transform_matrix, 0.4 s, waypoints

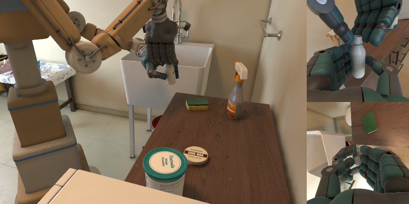R 558 -186 227, 31 21 -93, -68 -63 -37, 15, tips 0 -24 179, 43 17 183, 14 17 183, -14 17 183, -43 17 183. L 582 -163 149, 16 -96 -25, -94 -7 -34, 38, tips 0 34 179, 43 -30 183, 14 -30 183, -14 -30 183, -43 -30 183. Camera 82 -1032 523, 38 80 -47, 90 -44 -1
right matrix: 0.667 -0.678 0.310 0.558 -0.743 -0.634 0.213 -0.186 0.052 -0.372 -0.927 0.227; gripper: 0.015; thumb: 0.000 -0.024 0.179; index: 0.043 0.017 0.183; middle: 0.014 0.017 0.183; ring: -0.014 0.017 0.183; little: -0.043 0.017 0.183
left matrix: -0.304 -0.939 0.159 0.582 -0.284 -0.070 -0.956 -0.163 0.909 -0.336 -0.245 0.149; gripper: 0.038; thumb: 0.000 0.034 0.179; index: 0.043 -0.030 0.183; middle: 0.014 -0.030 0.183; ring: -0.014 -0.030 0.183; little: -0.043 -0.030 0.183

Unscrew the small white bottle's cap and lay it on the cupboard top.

right matrix: 0.948 -0.074 0.309 0.556 -0.146 -0.966 0.216 -0.186 0.282 -0.249 -0.926 0.227; gripper: 0.000; thumb: 0.000 0.003 0.167; index: 0.043 0.004 0.178; middle: 0.014 0.004 0.177; ring: -0.014 0.004 0.177; little: -0.043 0.005 0.178
left matrix: -0.298 -0.942 0.154 0.582 -0.283 -0.067 -0.957 -0.163 0.912 -0.328 -0.247 0.149; gripper: 0.023; thumb: 0.000 0.005 0.169; index: 0.043 -0.017 0.179; middle: 0.014 -0.016 0.179; ring: -0.014 -0.016 0.179; little: -0.043 -0.016 0.179
